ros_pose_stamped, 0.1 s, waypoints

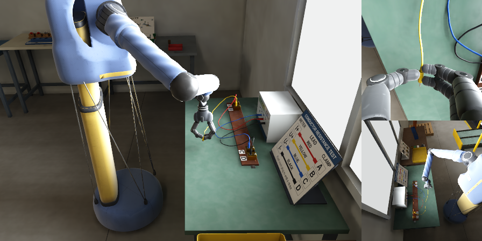R 512 -395 53, 0 -15 -99, 91 -41 6, 3, tips 0 -16 159, 15 9 160, -15 12 161. Base. Camera 99 -1807 1066, 16 84 -52, 98 -21 -3
pose: {position: {x: 0.5120, y: -0.3952, z: 0.0526}, orientation: {x: 0.837, y: 0.541, z: -0.041, w: 0.064}}
gripper: {position: 0.0034}
thumb: {thumb_x: 0.0000, thumb_y: -0.0155, thumb_z: 0.1593}
index: {index_x: 0.0152, index_y: 0.0090, index_z: 0.1599}
middle: {middle_x: -0.0152, middle_y: 0.0116, middle_z: 0.1612}
base: {forward: 0.0000, left: 0.0000, turn_left: 0.000}

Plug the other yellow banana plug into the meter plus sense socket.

pose: {position: {x: 0.5543, y: -0.3667, z: 0.0802}, orientation: {x: 0.761, y: 0.644, z: -0.055, w: 0.066}}
gripper: {position: 0.0000}
thumb: {thumb_x: 0.0000, thumb_y: -0.0026, thumb_z: 0.1513}
index: {index_x: 0.0152, index_y: 0.0010, index_z: 0.1548}
middle: {middle_x: -0.0152, middle_y: 0.0005, middle_z: 0.1551}
base: {forward: 0.0001, left: 0.0004, turn_left: -0.001}
